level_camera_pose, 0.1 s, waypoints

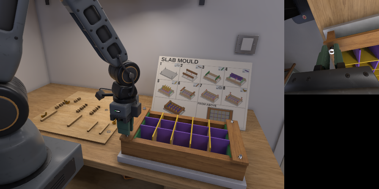R -49 341 521, 0 100 0, 36 0 93, 14. Base. Camera 463, 0 39 92, 100 -1 0
R488585380500600500536500593014 B500500500

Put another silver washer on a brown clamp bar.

R488588380500600500536500593000
